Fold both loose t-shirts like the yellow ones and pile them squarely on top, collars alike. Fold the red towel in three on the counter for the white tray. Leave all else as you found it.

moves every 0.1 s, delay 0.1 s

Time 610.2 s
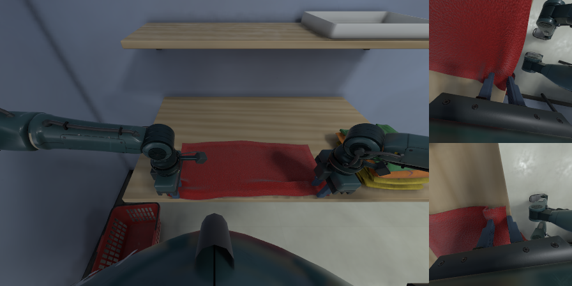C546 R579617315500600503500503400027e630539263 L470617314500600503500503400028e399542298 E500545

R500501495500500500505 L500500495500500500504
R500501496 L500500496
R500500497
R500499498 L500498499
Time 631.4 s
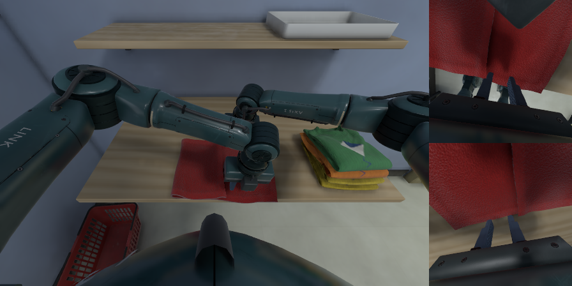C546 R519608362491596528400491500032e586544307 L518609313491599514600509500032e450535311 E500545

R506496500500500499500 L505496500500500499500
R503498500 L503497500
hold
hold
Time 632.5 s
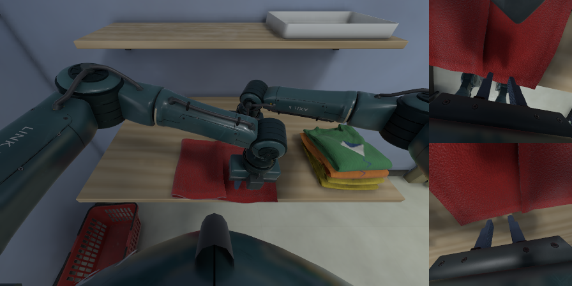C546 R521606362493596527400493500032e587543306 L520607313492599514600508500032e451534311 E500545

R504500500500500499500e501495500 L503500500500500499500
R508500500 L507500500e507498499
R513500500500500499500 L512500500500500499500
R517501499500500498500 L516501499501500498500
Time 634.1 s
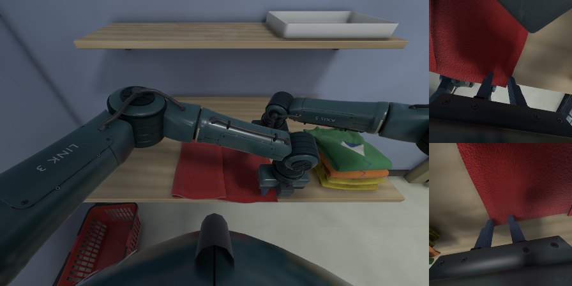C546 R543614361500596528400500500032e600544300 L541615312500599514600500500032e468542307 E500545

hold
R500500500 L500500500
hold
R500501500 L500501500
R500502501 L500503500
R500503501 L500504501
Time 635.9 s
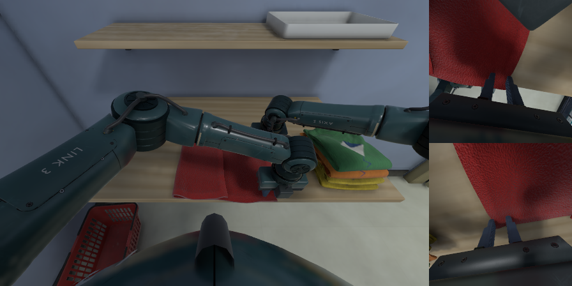C546 R544617362500596528400500499023e599545300 L542617313500599515600500500024e469544307 E500545

R504504500499501500495 L503503500499500500495
R505504500 L503503500
R505504500499500499496 L503503500500499499496
R504504500500500499500 L503503500
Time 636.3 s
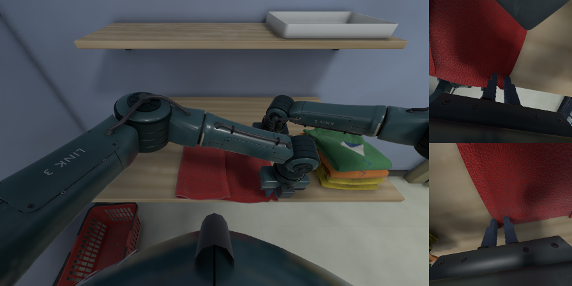C546 R545617362500596528400500500015e600546299 L543617313500599514600500500015e470544307 E500545

R504504500500500499497 L503503500500500500497
R504504500 L503503499
R504504500499500500497 L503503499499500500497
R505504500 L503504499
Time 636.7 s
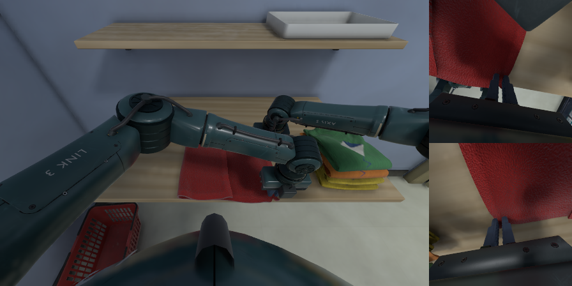C546 R545617362500596528400500499008e600545299 L543617313500599515600500500008e471544306 E500545

R505504500 L503504500
R504504500 L503503500
R504504500 L503503499
R504504500500501499500
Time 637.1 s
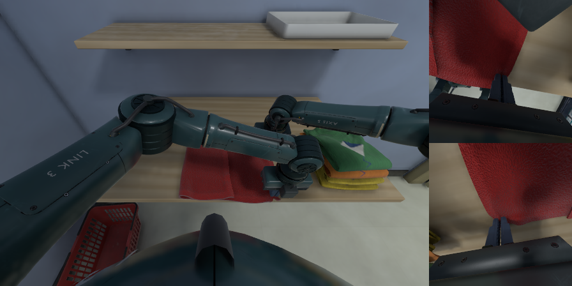C546 R546617362499596528400500499004e601546299 L544617314500599514600500501002e472545306 E500545

hold
hold
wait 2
R502502500 L500502500500500499500
R502500500 L500500500
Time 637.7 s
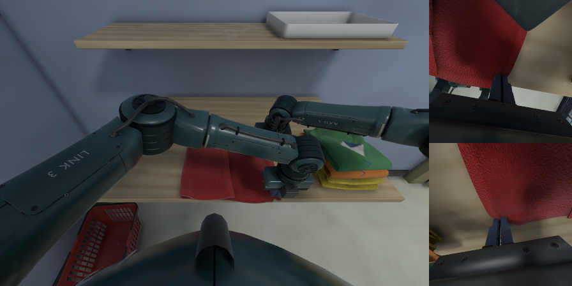C546 R547617362500596528400500500004e601545299 L545617313500599514600500501002e472545306 E500545

R501497501500500498500 L499496500500500499495
R499493501 L498493499499500498500
R497490500500500498500 L498490500
R497489499499500498500 L498489500500500498500
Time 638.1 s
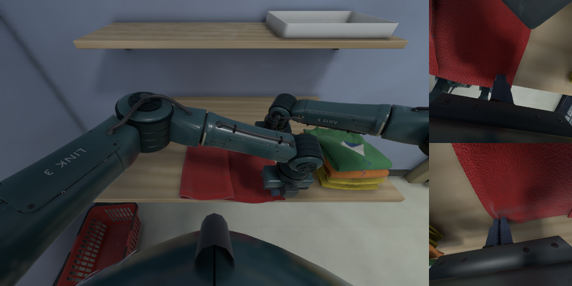C546 R547615362502596528400502500003e601545299 L544615313502599514600498500000e470544306 E500545

R498493500 L499493500
hold
hold
R500500500 L500500500
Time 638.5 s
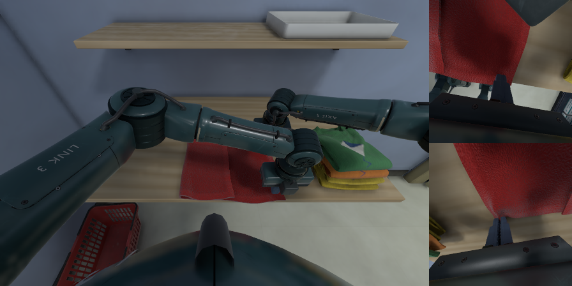C546 R546612362503596527400504500003e600543300 L544612313504599514600496500000e468542307 E500545

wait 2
R500502500
R500504500500500501500 L500500500500500501510
R501506500500500502500 L500500500500500503508
R501506500501500502500 L501500499500500503511
R501506499501500502500 L501501499500500503500
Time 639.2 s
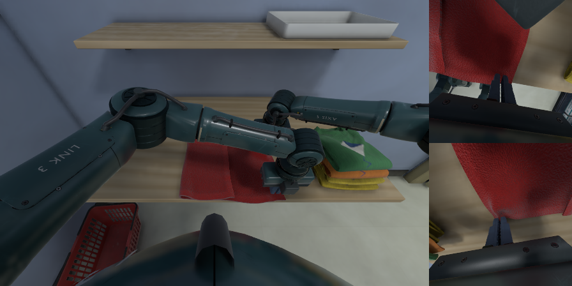C546 R546614362502596527400502500003e600544299 L544612313502599514600498500006e469542307 E500545

R501505499500500501503 L500501500500500502506
R502503500
R502502500499500501510 L501500500500500500505
R503502500 L501501500
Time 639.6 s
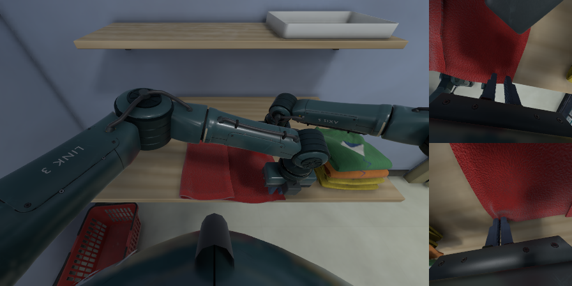C546 R546615362500596528400500500004e601545299 L544613313499599514600501500017e471542306 E500545

R504502500499500500511 L501501500500500500505
R504502500 L501501501
R504501500498500500512 L501501500500500500509
R504500500497500500500 L501502499
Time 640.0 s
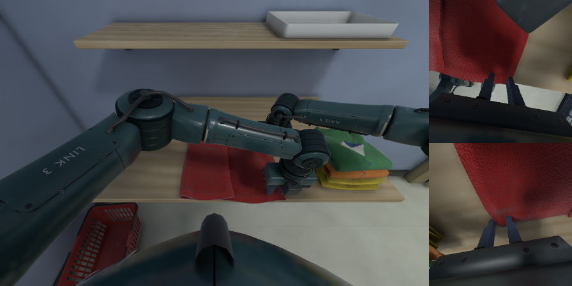C546 R548616362500596526400500500024e602545298 L544613313499599514600501500027e471542306 E500545

R503499500497500501507 L501502499500500500504
R502498499497500501500 L500502500
R502498499497500500500 L500502500
R500498500
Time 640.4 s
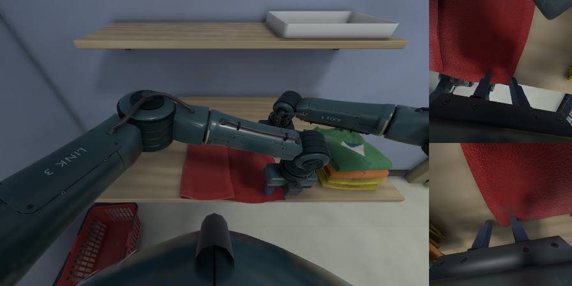C546 R549616361499597522400499500039e602545298 L545614313499599514600501500040e472543306 E500545

R498497500
R497497499 L501501500
R496497499
R496497500
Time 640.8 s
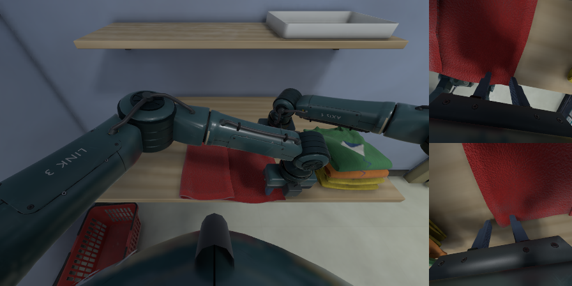C546 R549614361499598521400499500039e601545298 L545614313499599514600501500040e472543306 E500545

R497498500
hold
hold
hold
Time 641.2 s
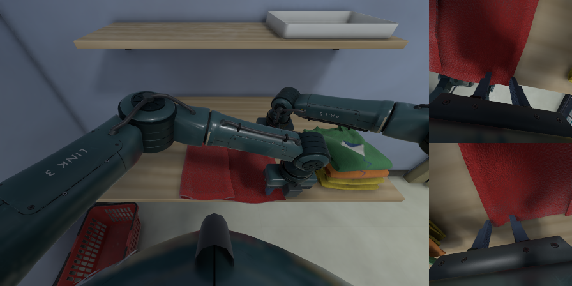C546 R547614361499598521400499500039e601544299 L545614313499599514600501500040e472543306 E500545

hold
hold
R501500500
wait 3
R499500500 L499501500
R498501499
R498502499 L499502500
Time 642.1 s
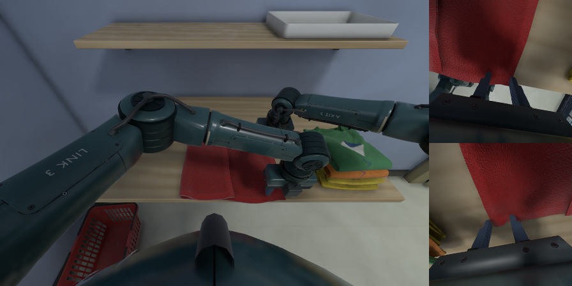C546 R548614361499598521400499500039e601544299 L545614313499599514600501500040e472543306 E500545

R498502499
R498502499500500501500 L500502500
hold
hold
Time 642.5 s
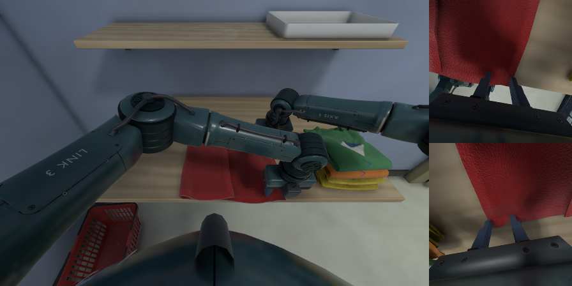C546 R547614361499598521400499500039e601545299 L545615313499599514600501500040e472544306 E500545

R499500500
hold
hold
hold
R500502500 L499502500
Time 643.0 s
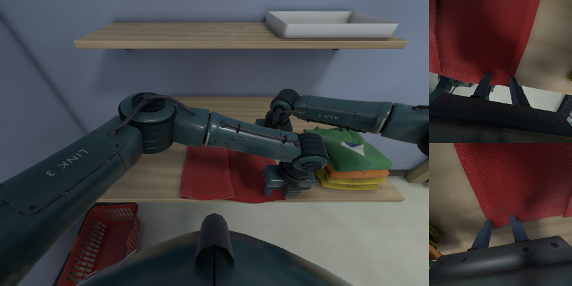C546 R546614361498598521400498500039e601545299 L545615313499599514600501500040e472544306 E500545

R500504501 L499503500
R500505501 L500504500
R500504501 L500504501
R500504501 L500504501
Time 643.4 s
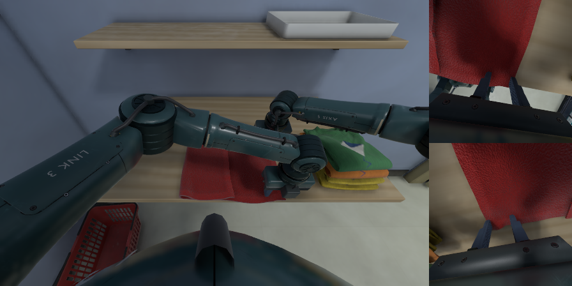C546 R546616361498598521400498500039e600545299 L544616313499599514600501500040e472544306 E500545

R500504501 L500504501
R500504501 L500505501
R500505501 L500505501
hold
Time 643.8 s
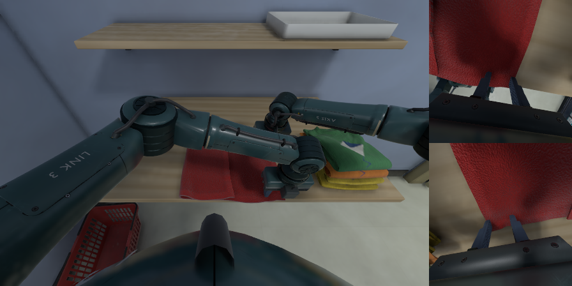C546 R546617361498598521400498500040e600546300 L545617313499599514600501500040e472545306 E500545

R500504500500500500494 L500504501500500500494
L499504501
R499505501500500500490 L498504500500500500492
R499505500 L498504500
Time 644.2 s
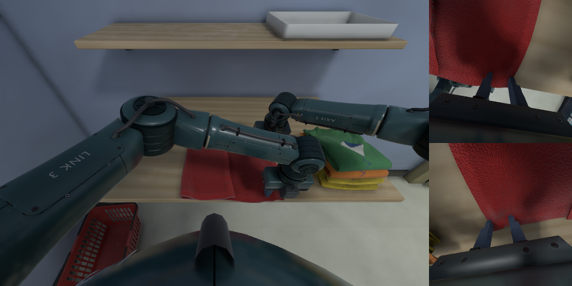C546 R546617361498598521400498500030e600546300 L544617313499599514600501500030e472545306 E500545

R498504500499500500497 L498504500500500500497
R498505500 L497504500
R498505500499500500495 L497504501499500500495
R497504499 L496504501
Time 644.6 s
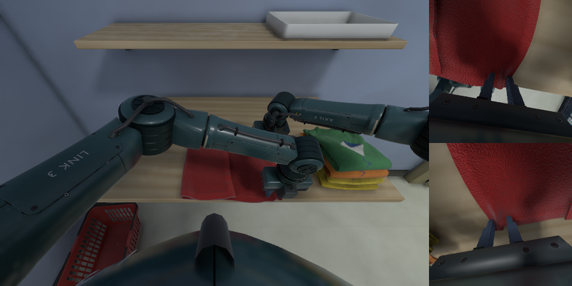C546 R545617362498598521400498500022e599546300 L543617313499599514600501500022e471545306 E500545

R498505499500500500495 L497504500500500500495
R497505500 L497504500
R498505500500500500496 L497504500500500500495
R497505500 L496505500
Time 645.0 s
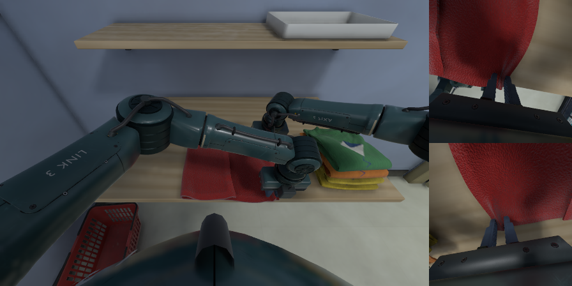C546 R544617362498598521400499500013e599546300 L543617313499599514600501500013e470545307 E500545

R498505499499500500496 L497505501500500501497
R497505500 L496504501
R498505500499500500497 L496504501500500500496
R497505499 L496504501
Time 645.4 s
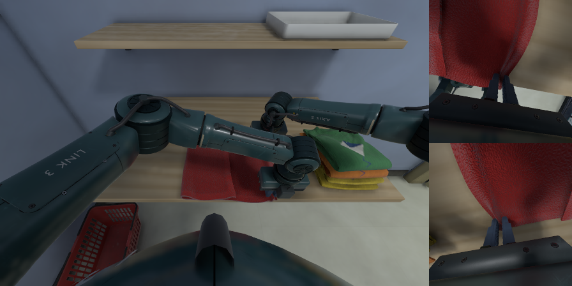C546 R543617362499598521400499500006e598546301 L542617313499599514600501500007e469545307 E500545

R497505499 L496505501
R497505499 L496504501
R497505500 L496504501
R498505500500500501490
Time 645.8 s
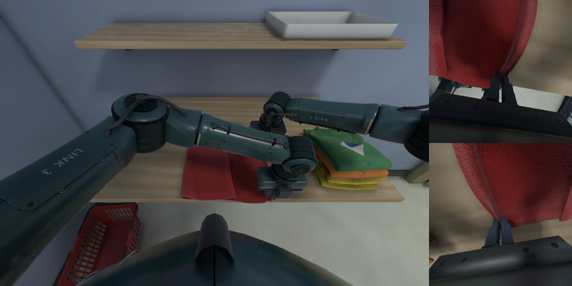C546 R543617362499598521400499500005e597546301 L541617313500599514600500500006e468545307 E500545

hold
L498505501
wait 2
R499502499499500499500 L497502500
R499499499 L497500500
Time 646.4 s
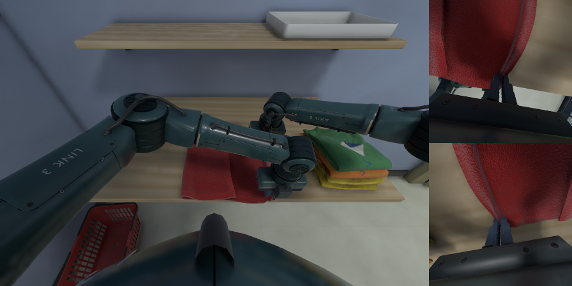C546 R542617362498598521400498500004e597547301 L541617313500599514600500500006e468545307 E500545

R499495500500500499500 L498496501
R498490500501500498500 L498491501500500499490
R497487500501500497500 L497487500499500498500
R496486500500500497500 L496485500499500497500
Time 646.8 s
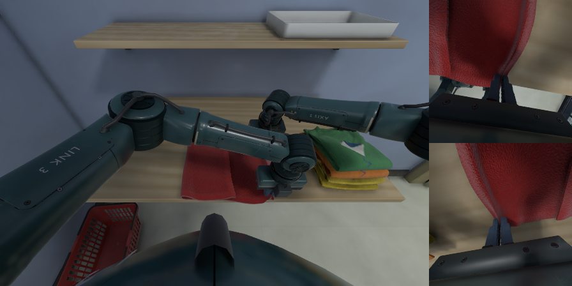C546 R542615361500598521400500499004e597545301 L540615313500599514600500500005e467544308 E500545

R496486501500501497500 L496486500500500497500
R495486501500501496500 L496486500500500497500
R494486500500500496500 L495486500500500497500
R493487500500500496500 L493487500500500497500
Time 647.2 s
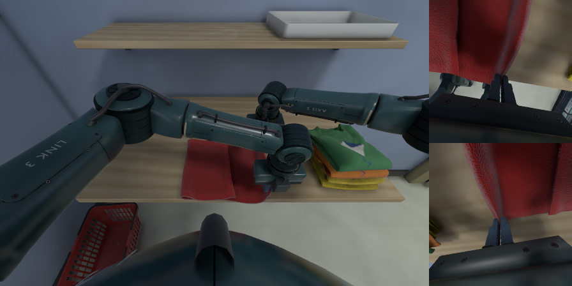C546 R540609361505597522400505500004e594542303 L538609313504599514600496500004e462541309 E500545

R492488500500500496500 L493487500500500496500
R491488501500500495500 L492487500500500496500
R491489501500500495500 L492489500500500496500
R492491501500500496500 L493491500499500496500
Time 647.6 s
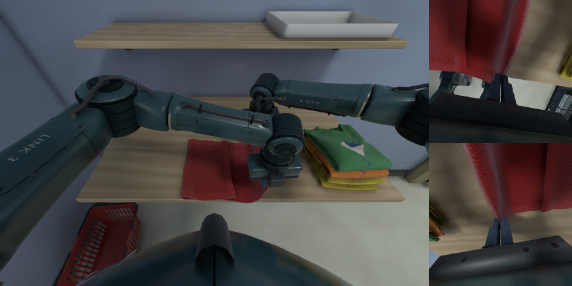C546 R537603361511597522401511500004e590539305 L535603313509599514600491500004e456539310 E500545

R494494500500500497500 L494493501499500496500e488496502
R495496500500500498500 L496495501
L498498500
hold
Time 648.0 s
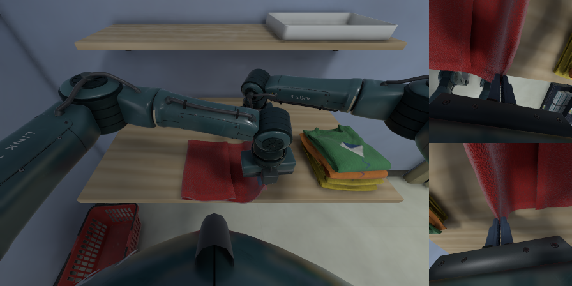C546 R534601362515596522401515500004e586538307 L532601313514598513599486500004e450538311 E500545

hold
R500499500
hold
hold
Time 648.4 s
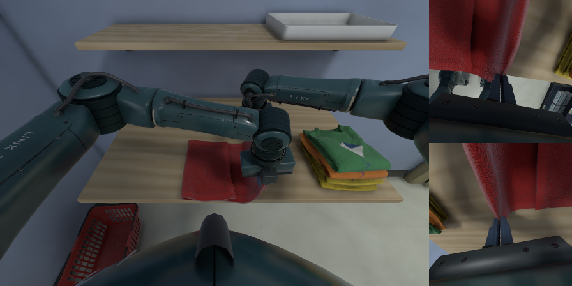C546 R534601362515596522401516500004e586538307 L532601313514598513599486500004e450538311 E500545

R500500500500500499500 L500500500500500499500
R498498500 L498498500501500498500
R496496501500500498500 L496496500501500497500
R493493501500500496500 L495493500500500496500
R490491501500500495500 L493491500500500495500
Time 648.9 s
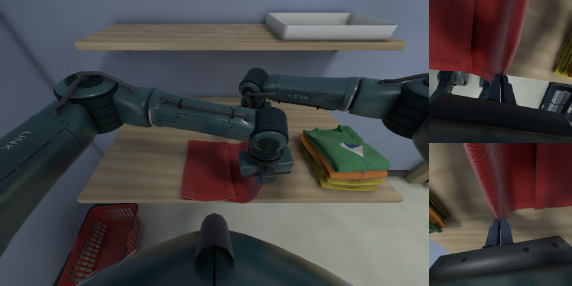C546 R533600362516596522401517500004e585537307 L531600313516598514599484500004e448538311 E500545

R488491501501500495500 L490491500500500494500
R486492501501499494500 L488492501500500494500
R485495500500499493500 L488495501500500493500
R485498500500500493500 L488498500500500493500
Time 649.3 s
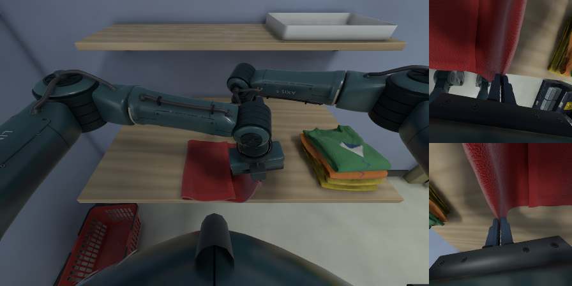C546 R528597362523595523403524500004e577535310 L527597313524596514597476500004e440538311 E500545

R485500501500500493500 L487500500500500492500
R485501501500500493500 L487501500500500492500
R486503500500500493500 L488503501500500493500
R488505500500500494500 L490504501499500495500
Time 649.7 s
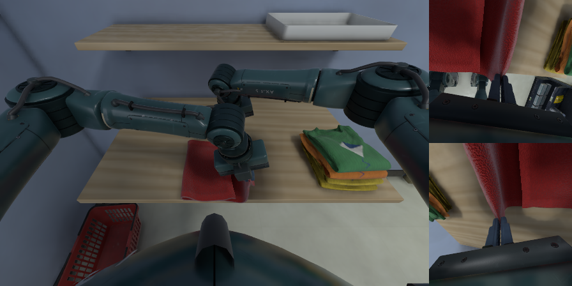C546 R521596363533592523406534499004e567534312 L522596313534593515594465500004e428541310 E500545

R491504500500500495500 L492504500500500496500
R494503500500500496500 L495503500500500497500
R497502500 L497502500
R499501500 L499501500500500499500
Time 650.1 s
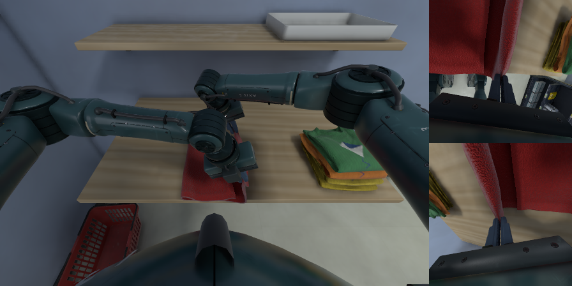C546 R517598362540589523409541499004e559535312 L519598314540590514591459500004e422543308 E500545

hold
hold
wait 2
L501499500
hold
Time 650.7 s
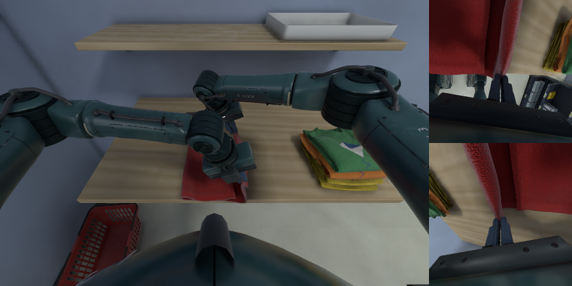C546 R517598362540589523409541499004e558536312 L518598314541590514591459500004e421544308 E500545

hold
hold
B500502500
B500508500
B500516500
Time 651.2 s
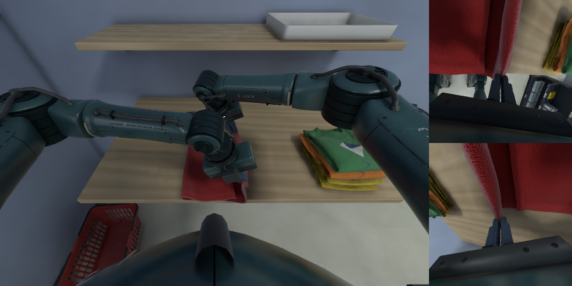C546 R517598362540589523409541499004e558536312 L518598314541590514591459500004e421544308 E500545

B500524500
B499529500
B499530500
L500500500 B500527500
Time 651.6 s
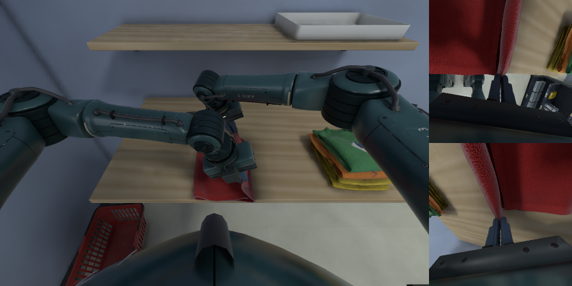C546 R517598362540589523409541499004e560536312 L519598314541590514591459500004e423544308 E500545

B500522500
B500515500
hold
hold
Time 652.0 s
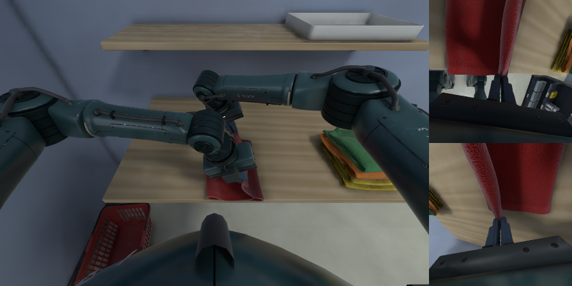C546 R517598362540589523409541499004e559536312 L519598314541590514591459500004e422544308 E500545

hold
B500501500
hold
hold
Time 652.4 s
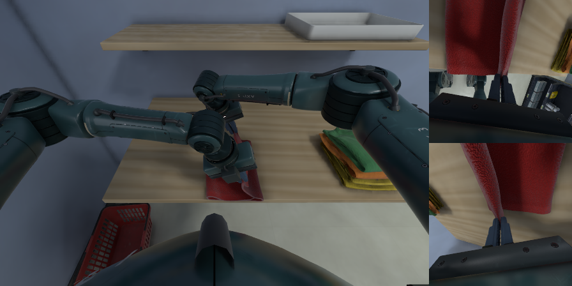C546 R517598362540589523409541499004e558536312 L519598314541590514591459500004e421544308 E500545

hold
hold
hold
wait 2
R499501500500500499500 L499501500500500499500
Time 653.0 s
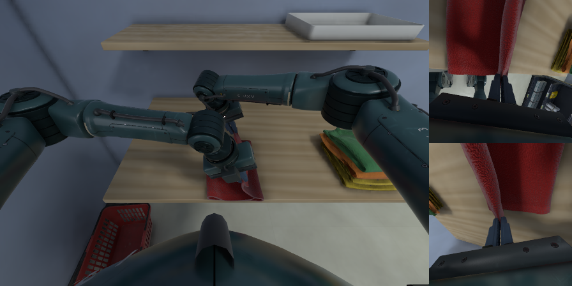C546 R517598362540589523409541499004e558536312 L519598314541590514591459500004e421544308 E500545

R497503500500500498500 L497503500500500498500
R495505500500500497500 L494505501500500497500
R494507501500500496500 L493507501500500496500
R492508501500500496500 L492508501499500496500
